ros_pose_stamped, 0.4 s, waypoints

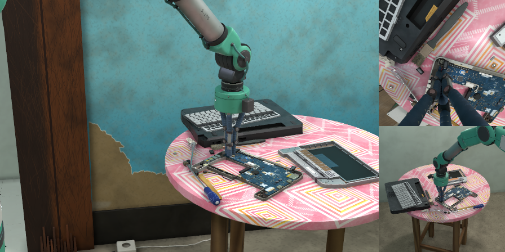R 786 447 23, 0 0 -100, 99 10 0, 2. Camera 347 -1217 821, 17 91 -39, 98 -18 1
pose: {position: {x: 0.7859, y: 0.4474, z: 0.0230}, orientation: {x: 0.669, y: 0.743, z: -0.001, w: 0.002}}
gripper: {position: 0.0022}

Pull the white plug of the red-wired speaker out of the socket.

pose: {position: {x: 0.7860, y: 0.4476, z: 0.0235}, orientation: {x: 0.670, y: 0.743, z: -0.001, w: 0.001}}
gripper: {position: 0.0149}
